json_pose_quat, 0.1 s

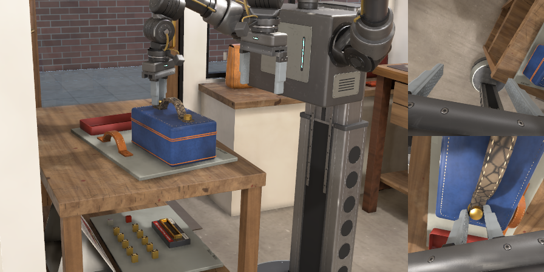R 494 -156 150, 0 0 -100, 91 41 0, 27. L 505 311 292, 0 0 -100, 0 -100 0, 110. Base. Camera 1416 1322 586, -57 -77 -30, -81 59 2
{"right": {"position": [0.494, -0.156, 0.150], "rotation": [0.001, 0.541, 0.841, 0.002], "gripper": 0.027}, "left": {"position": [0.505, 0.311, 0.292], "rotation": [0.000, 1.000, 0.000, 0.000], "gripper": 0.110}, "base": [0.000, 0.000, 0.000]}

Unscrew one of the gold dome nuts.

{"right": {"position": [0.494, -0.157, 0.151], "rotation": [0.001, 0.732, 0.681, 0.001]}}
